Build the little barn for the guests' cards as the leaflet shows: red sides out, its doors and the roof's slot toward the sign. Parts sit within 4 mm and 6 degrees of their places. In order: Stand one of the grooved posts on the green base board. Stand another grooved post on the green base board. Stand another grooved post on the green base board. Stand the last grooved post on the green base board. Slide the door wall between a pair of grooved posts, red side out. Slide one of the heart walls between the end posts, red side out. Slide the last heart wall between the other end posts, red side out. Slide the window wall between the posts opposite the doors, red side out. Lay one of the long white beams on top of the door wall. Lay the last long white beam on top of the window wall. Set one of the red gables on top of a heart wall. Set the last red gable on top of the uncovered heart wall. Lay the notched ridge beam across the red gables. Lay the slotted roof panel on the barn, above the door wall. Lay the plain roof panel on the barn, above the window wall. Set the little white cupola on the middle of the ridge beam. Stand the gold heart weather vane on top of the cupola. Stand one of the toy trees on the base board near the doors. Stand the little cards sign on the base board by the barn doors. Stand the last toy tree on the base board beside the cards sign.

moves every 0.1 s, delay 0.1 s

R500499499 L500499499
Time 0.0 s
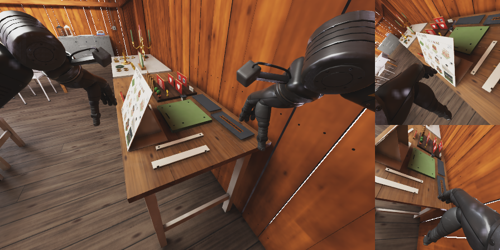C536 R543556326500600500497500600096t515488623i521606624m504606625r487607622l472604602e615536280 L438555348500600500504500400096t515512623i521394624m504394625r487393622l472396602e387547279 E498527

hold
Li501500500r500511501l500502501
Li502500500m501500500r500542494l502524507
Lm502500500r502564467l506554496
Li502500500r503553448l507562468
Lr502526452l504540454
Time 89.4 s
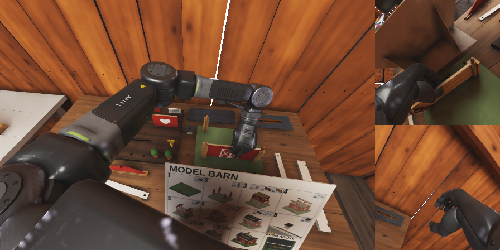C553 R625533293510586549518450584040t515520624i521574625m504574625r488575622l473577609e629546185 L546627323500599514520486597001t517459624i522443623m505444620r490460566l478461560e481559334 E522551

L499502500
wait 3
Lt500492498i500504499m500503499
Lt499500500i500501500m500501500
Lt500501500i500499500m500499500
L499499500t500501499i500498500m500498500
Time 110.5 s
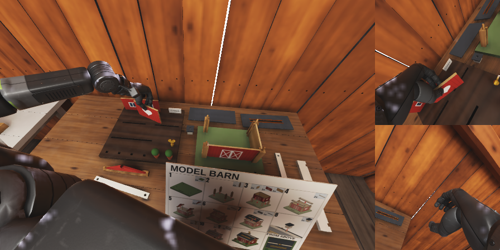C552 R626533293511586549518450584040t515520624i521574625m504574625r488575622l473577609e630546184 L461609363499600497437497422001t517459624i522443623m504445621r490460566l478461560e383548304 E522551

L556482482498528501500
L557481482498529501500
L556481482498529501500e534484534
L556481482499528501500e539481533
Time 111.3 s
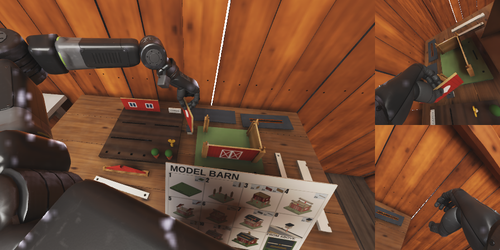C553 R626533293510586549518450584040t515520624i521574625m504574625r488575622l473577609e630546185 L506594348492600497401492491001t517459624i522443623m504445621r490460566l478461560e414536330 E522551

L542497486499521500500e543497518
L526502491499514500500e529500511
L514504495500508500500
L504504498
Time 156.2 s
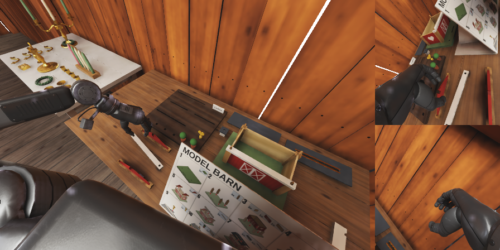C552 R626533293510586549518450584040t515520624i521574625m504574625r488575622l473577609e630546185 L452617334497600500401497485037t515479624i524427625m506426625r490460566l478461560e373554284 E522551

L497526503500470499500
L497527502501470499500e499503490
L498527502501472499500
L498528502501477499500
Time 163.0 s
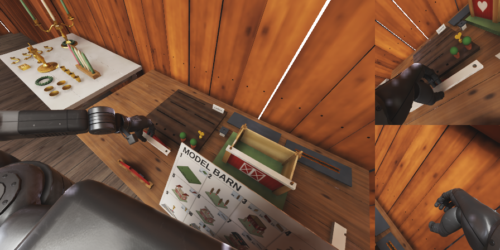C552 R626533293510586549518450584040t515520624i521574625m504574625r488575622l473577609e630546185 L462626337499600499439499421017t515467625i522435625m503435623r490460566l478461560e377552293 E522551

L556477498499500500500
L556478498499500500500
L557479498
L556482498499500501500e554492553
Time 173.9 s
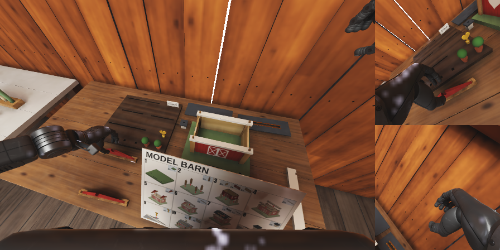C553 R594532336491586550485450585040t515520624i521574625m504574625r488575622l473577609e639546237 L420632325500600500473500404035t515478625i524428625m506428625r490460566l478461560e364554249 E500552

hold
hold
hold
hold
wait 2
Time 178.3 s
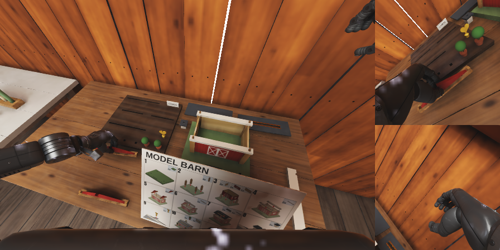C553 R594532336491586550485450585040t515520624i521574625m504574625r488575622l473577609e639546237 L420636326500600500470500404002t517460624i522442624m504444621r490460566l478461559e364555250 E500552

L536462509499518500500
L545464511499522500500
L550468512498525500500e509496540
L552475513498527501500
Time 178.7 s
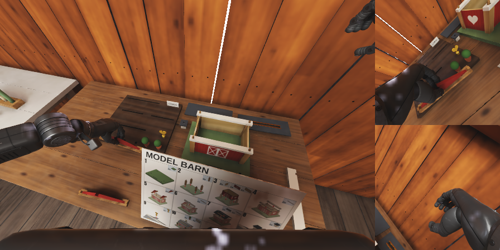C553 R594532336491586550485450585040t515520624i521574625m504574625r488575622l473577609e639546237 L435622329500600499447499415002t517460624i522442624m504444621r490460566l478461559e367554260 E500552

L555480514499529501500
L557485514499529501500
L559486514499529500500
L559486514499530500500
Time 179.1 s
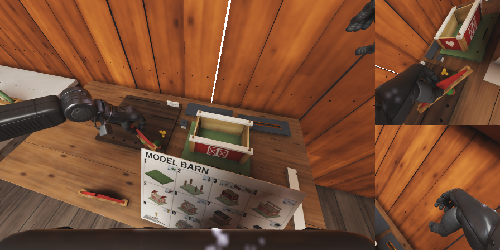C554 R594532336491586549485450585040t515520624i521574625m504574625r488575622l473577609e639546237 L454615333498600498422497438002t517460624i522442624m504444621r490460566l478461559e373553276 E500552

L558485514499530501500
L558485513499530501500e548497551
L558485513499529501500e552495547
L558486513500529501500
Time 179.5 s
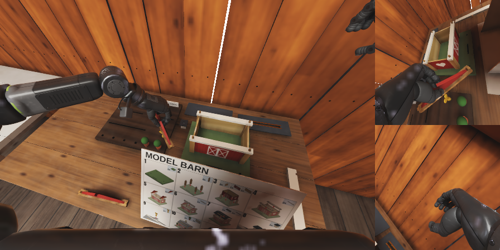C554 R594533336491586549485450585040t515520624i521574625m504574625r488575622l473577609e639546237 L481609339495600497402494480002t517460624i522442624m504444621r490460566l478461559e395552302 E500552

L557488513500530501500
L555491512500529501500
L548498510500525501500
L535503507501518500500
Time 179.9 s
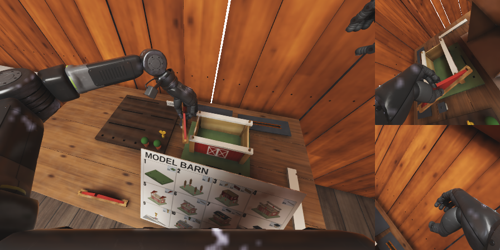C554 R594532336491587549485450585040t515520624i521574625m504574625r488575622l473577609e638546237 L501605344492600498401493515002t517460624i522442624m504444621r490460566l478461559e414553313 E500552

L519506504501510500500e527504507
L507505501501504500500e512500503
hold
hold
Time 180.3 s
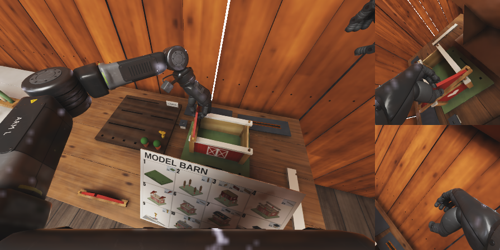C554 R594533336491586549485450585040t515520624i521574625m504574625r488575622l473577609e638546237 L511607346491600500406492532002t517460624i522442624m504444621r490460566l478461560e426555317 E500552

hold
hold
hold
hold
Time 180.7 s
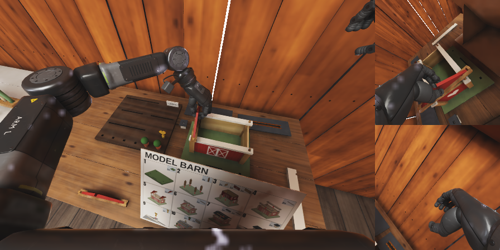C554 R594532336491586549485450585040t515520624i521574625m504574625r488575622l473577609e638546237 L511607346491600501406492532002t517460624i522442624m504444621r490460566l478461560e427555317 E500552

L498499499
L498499498
hold
hold
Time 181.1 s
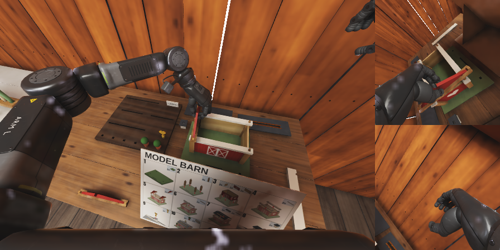C554 R594532336491587549485450585040t515520624i521574625m504574625r488575622l473577609e638546237 L511607346491600501406492532002t517460624i522442624m504444621r490460566l478461560e426555317 E500552

hold
L499499499499501500500
L499501499499503501500
L499502499499505502500
L499503499500505503500
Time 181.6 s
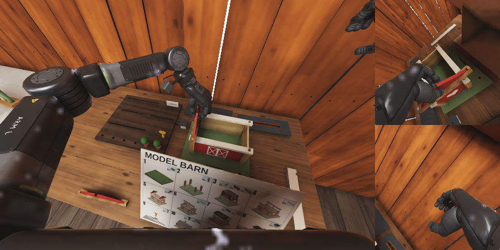C554 R594532336491587549485450585040t515520624i521574625m504574625r488575622l473577609e638546237 L511607345491600500407491535002t517460624i522442624m504444621r490460566l478461560e427555317 E500552

L499503500500504502500
L499503500
L499503499
L499503499
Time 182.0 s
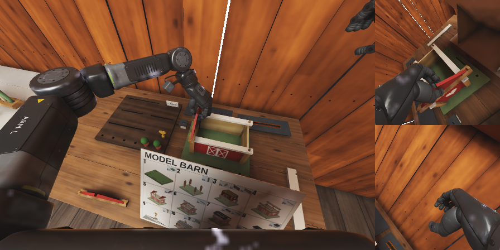C554 R594532336491587549485450585040t515520624i521574625m504574625r488575622l473577609e638546237 L510609346488599500409489539002t517460624i522442624m504444621r490460566l478461560e430556318 E500552

L499504499
L499505500
L499505500
L499505499
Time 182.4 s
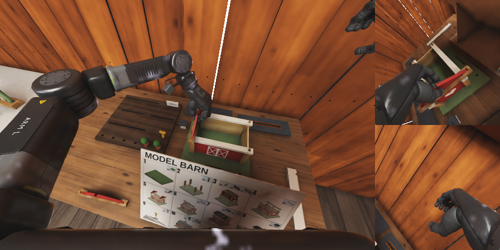C554 R594532336491587549485450585040t515520624i521574625m504574625r488575622l473577609e638546237 L511611346488599500409489539002t517460624i522442624m504444621r490460566l478461560e430557318 E500552

L499504499
hold
hold
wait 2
Lt500486495i499507497m500505497
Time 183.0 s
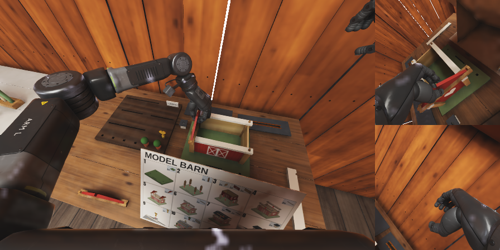C554 R594532336491587549485450585040t515520624i521574625m504574625r488575622l473577609e638546237 L511612346488599500409489539003t517461625i522441624m504444621r490460566l478461560e430558318 E500552

Lt500495498i500503499m500502499
Lt500501500i500499500m500499500
L499499499t500501500i500499500m500499500
L499495499t500501500i500498500m500498500
L499490499t500502500i500498500m500498500
L499481500t500506500i500494501m500494501
L499475500t499511499i501491501m501491502
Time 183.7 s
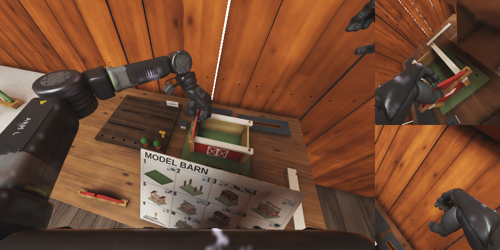C554 R594532336491587549485450585040t515520624i521574625m504574625r488575622l473577609e638546237 L510610345488599500409489539008t517463625i522439624m504441622r490460566l478461560e430557318 E500552

L497471499t499510500i501493501m502492503e501482502
L493472498500502500500t498506500
L483476496500505500500i501501500
L470485494500509499500m501500501
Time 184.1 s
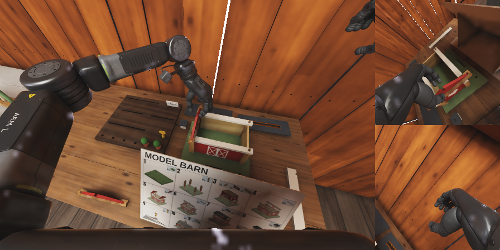C554 R594533336491586549485450585040t515520624i521574625m504574625r488575622l473577609e638546237 L508599345488599501410489542026t515473625i523431625m506433625r490460566l478461560e427550318 E500552

L456495490499514498500
L447506487499517498500e463507488
L444513484499519499500i500500501e463508486
L444515482499519499500e462508483
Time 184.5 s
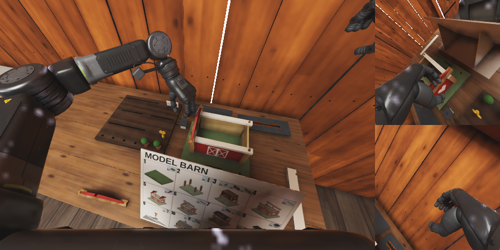C554 R594533336491586549485450585040t515520624i521574625m504574625r488575622l473577609e638546237 L489600341491600502421491560026t515474625i523433625m506433625r490460566l478461559e414553313 E500552

L445517479499519499500e464510482
L446517477499520499500e465510480
L447518474499520499500e466509478
L449518472499520499500e467508476
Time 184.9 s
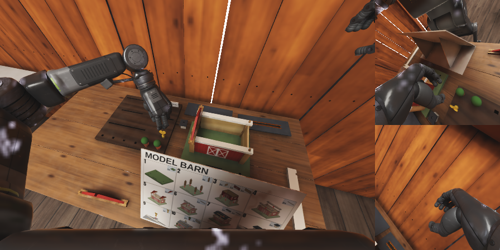C554 R594532336491587549485450585040t515520624i521574625m504574625r488575622l473577609e638546237 L470606333493600504437493577026t515473625i523432626m506433625r490460566l478461560e402555307 E500552

L450518469499520499500e468507474
L451518466498520499500e470507473
L453518464498520499500e471506471
L456518462498520499500e472504470
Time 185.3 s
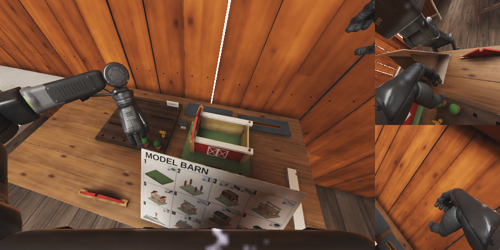C554 R594533336491586549485450585040t515520624i521574625m504574625r488575622l473577609e639546236 L449614319497600504463495593026t515473625i523432626m506433625r490460566l478461560e387559294 E500552

L458518460498520499500e474502469
L459518458498520499500
L462517456498519499500
L464518454498519500500
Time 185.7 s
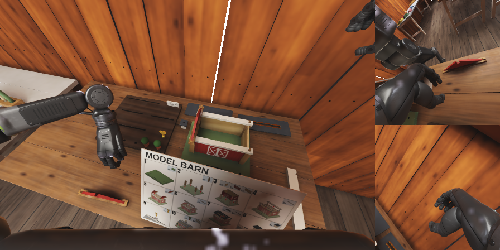C554 R594532336491586549485450585040t515520624i521574625m504574625r488575622l473577609e639546237 L435621305499600503487497599026t515473625i523432626m506433625r490460566l478461560e379560284 E500552

L467517453498519500500
L470517454498518500500
L476518461498515500500
L482518469499511500500
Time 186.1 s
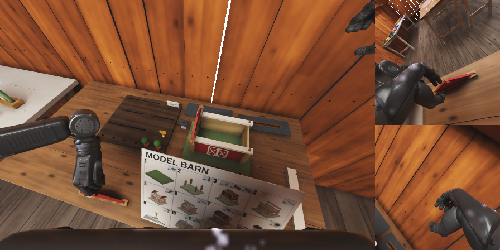C553 R594532336491586549485450585040t515520624i521574625m504574625r488575622l473577609e639546237 L421629285500600501514500599026t515473625i523432626m506433625r490460566l478461560e369560267 E500552

L489516482499507500500
L495512492
L498507499
L500502501500500500500
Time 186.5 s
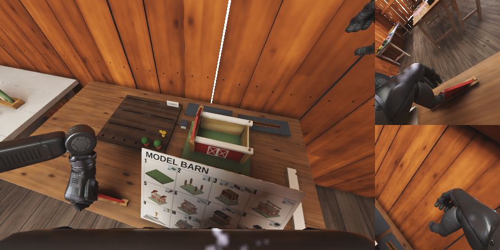C553 R594532336491586550485450585040t515520624i521574625m504574625r488575622l473577609e639546237 L418634280500600500521500598026t515473625i523432626m506433625r490460566l478461560e368561264 E500552

L500500501
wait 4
L500500502
L501500502
hold
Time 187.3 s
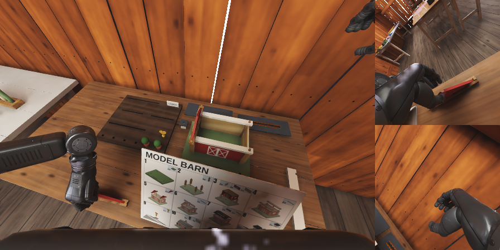C553 R594532336491586550485450585040t515520624i521574625m504574625r488575622l473577609e639546237 L418634280500600500521500598026t515473625i523432626m506433625r490460566l478461560e368561264 E500552

hold
hold
L500502500
L501505500
L501510501
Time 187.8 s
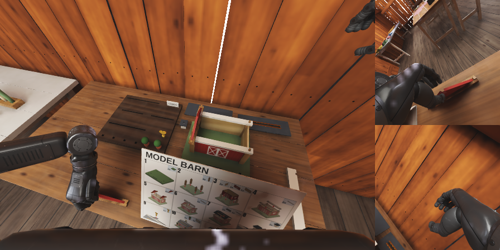C553 R594532336491586550485450585040t515520624i521574625m504574625r488575622l473577609e639546237 L419635280500600500521500598026t515473625i523432626m506433625r490460566l478461560e369562265 E500552

L501515501
L501519501
L501520500e503505507
L500516500
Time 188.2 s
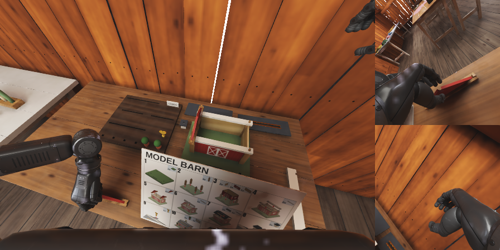C553 R594532336491586550485450585040t515520624i521574625m504574625r488575622l473577609e639546237 L419640280500600500521500598026t515473625i523432626m506433625r490460566l478461560e369564266 E500552

L499511501
L500506501
hold
hold
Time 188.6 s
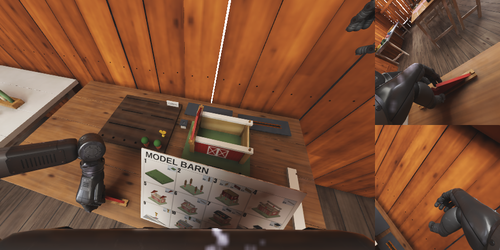C554 R594532336491586550485450585040t515520624i521574625m504574625r488575622l473577609e639546237 L419645280500600500521500598026t515473625i523432626m506433625r490460566l478461560e370565268 E500552

L499499500
hold
Lt501490500i498504500m498505500
Lt501488499i498508498m498508497
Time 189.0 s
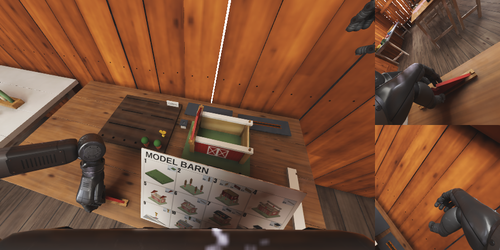C553 R594532336491586550485450585040t515520624i521574625m504574625r488575622l473577609e639546237 L419645280500600500521500598025t515473625i523433626m506433625r490460566l478461560e370565268 E500552

Lt501488499i499508498m498508497
Lt502486497i499508498m499508497
Lt502488497i499508497m500508496
Lt502484495i499508497m500508496
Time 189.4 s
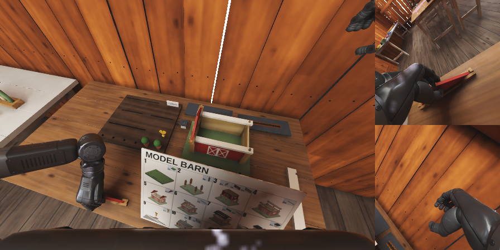C553 R594532336491586549485450585040t515520624i521574625m504574625r488575622l473577609e639546237 L419645280500600500521500598004t516461624i522440624m504442623r490460566l478461560e370565268 E500552

Lt502483494m500508496
Lt501482493m500507496
Lt501483493
Li500508497
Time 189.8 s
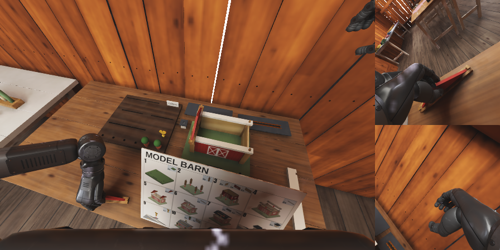C553 R594532336491586549485450585040t515520624i521574625m504574625r488575622l473577609e639546237 L419645280500600500521500598002t517459624i521441624m503443622r490460566l478461560e370565268 E500552

hold
hold
L500496501
L500491501
L500482502500498500500
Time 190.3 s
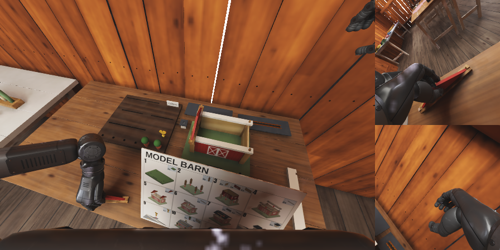C554 R594532336491586549485450585040t515520624i521574625m504574625r488575622l473577609e639546237 L419644280500600500521500598002t517459624i522441624m503444621r490460566l478461560e370564267 E500552

L501475505500495500500
L503467511500489500500
L504464517500483500500
L506461523501476500500
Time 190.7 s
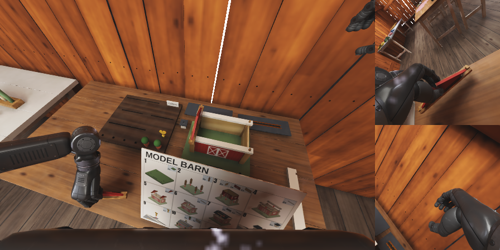C553 R594532336491586550485450585040t515520624i521574625m504574625r488575622l473577609e639546237 L420636282500600500514500599002t517459624i522441624m503444621r490460566l478461560e369561266 E500552

L507460527501472500500
L507459529501471501500
L507460529500471501500
L507459529501470501500
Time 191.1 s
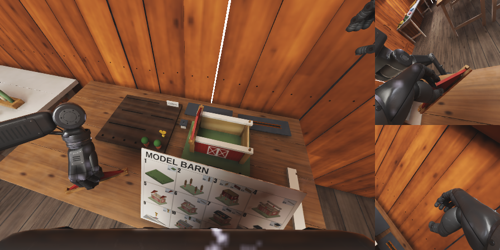C554 R594532336491586550485450585040t515520624i521574625m504574625r488575622l473577609e639546237 L422620292499600501478498598002t517459624i522441624m503444621r490460566l478461560e368557265 E500552

L508459529501470500500e501488503
L508459529501470501500e501487504
L508460529501471501500
L507462527501473501500
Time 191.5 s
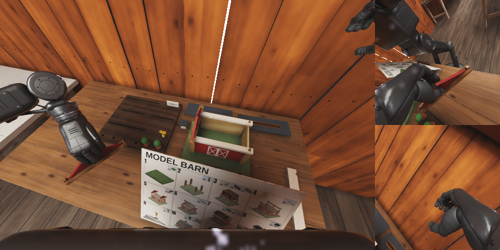C553 R594532336491586550485450585040t515520624i521574625m504574625r488575622l473577609e639546237 L425604303497600501441497580002t517459624i522441624m503444621r490460566l478461560e368553266 E500552

L506465525500475500500
L505473519500480500500
L503482513500486500500
L501491506501493501500
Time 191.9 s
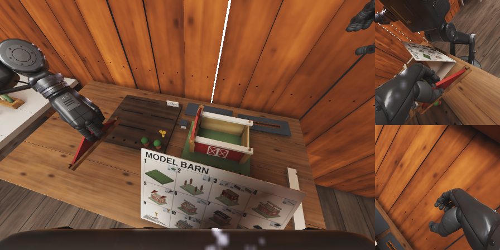C554 R594532336491586549485450585040t515520624i521574625m504574625r488575622l473577609e639546237 L428590313496600500417497556002t517459624i522441624m503444621r490460566l478461559e369550267 E500552

L500496503
hold
hold
L500500500
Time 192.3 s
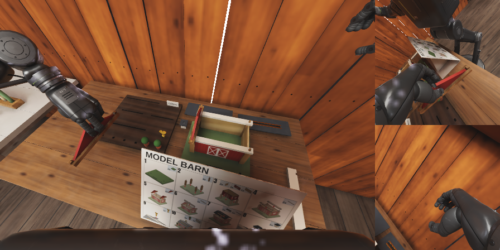C554 R594532336491586549485450585040t515520624i521574625m504574625r488575622l473577609e639546237 L429588314495600501414495550002t517459624i522441624m503444621r490460566l478461559e369549268 E500552

hold
hold
L500500499
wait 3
B500500498
B499500492
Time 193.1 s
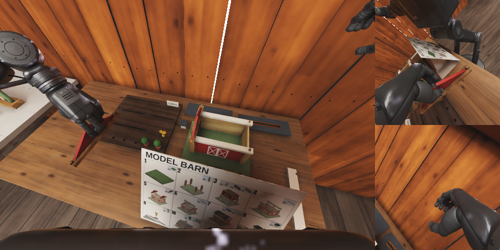C554 R594532336491586549485450585040t515520624i521574625m504574625r488575622l473577609e639546237 L429588314495600501414495550002t517459624i522441624m503444621r490460566l478461560e369549268 E500552

B498500482
B497499472
B496499463
B495499456
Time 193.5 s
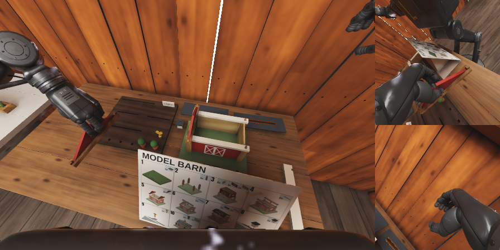C554 R594532336491587549485450585040t515520624i521574625m504574625r488575622l473577609e639546237 L429588314495600501414495550002t517459624i522441624m503444621r490460566l478461559e369549267 E500552

B495499447
B494499440
B493499435
B493499430
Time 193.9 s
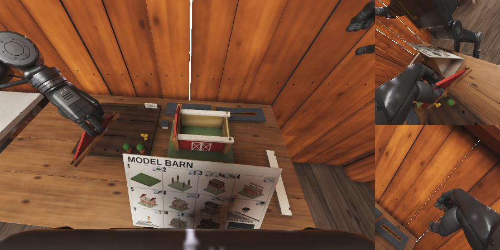C554 R594532336491586549485450585040t515520624i521574625m504574625r488575622l473577609e639546237 L429588314495600501414495550002t517459624i522441624m503444621r490460566l478461560e369549267 E500552

B493499425
B492499421
B491499421
B491499418
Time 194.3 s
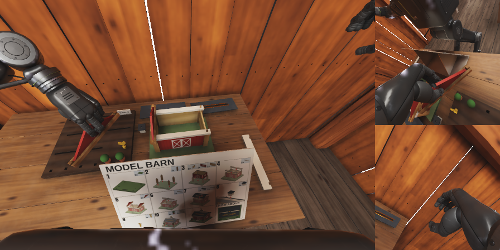C554 R594532336491586549485450585040t515520624i521574625m504574625r488575622l473577609e639546237 L429588314495600501414495550002t517459624i522441624m503444621r490460566l478461560e369549267 E500552

B492499418
B492499420
B492499423
B492499426
